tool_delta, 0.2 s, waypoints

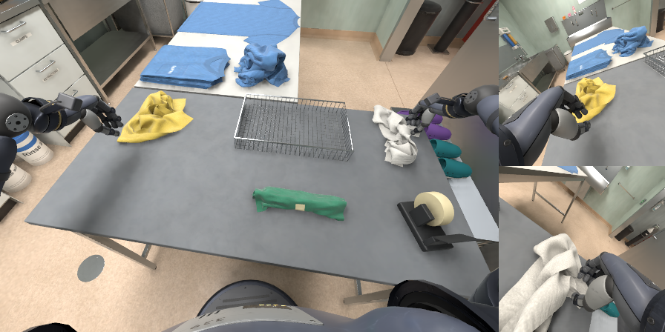R 569 515 544, -4 100 3, 13 -3 99, 29, tips 14 22 125, 21 66 126, 4 67 125, -13 67 121, -28 71 110. L -351 389 404, 24 95 20, 10 18 -98, 12, tips 15 -34 124, 21 -60 126, 4 -60 125, -13 -61 121, -27 -63 109. Base. Head -6 54. Camera 1371, 0 81 58, 100 0 0

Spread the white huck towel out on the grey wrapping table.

R500501505500500500491t501505500i500494500m500495500r500495500l500495500 L501499501500500500501t500501500i500500500m500500500r500499500l500500500 B500500500 E499500
